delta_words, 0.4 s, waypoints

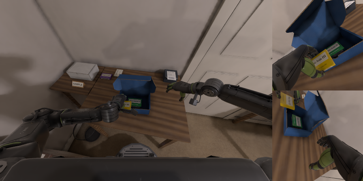R 251 493 344, 1 99 14, -71 -9 70, 83, tips 15 -2 124, 21 96 125, 4 96 125, -13 96 121, -28 97 106. L -86 535 293, 0 99 16, -9 16 -98, 64, tips 15 -7 125, 22 -86 126, 5 -86 126, -12 -86 122, -28 -82 109. Base. Head 0 52. Camera 1413, 0 79 61, 100 0 0

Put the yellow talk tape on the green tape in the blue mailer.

R right 1 down 1 away 1 tipaway 0 close 1t500500500i500500500m500500500r500500500 L right 57 down 12 away 53 tipnear 9 tipleft 1 close 14t502481499i500510500m500506499r500502500l500500500 B500500500
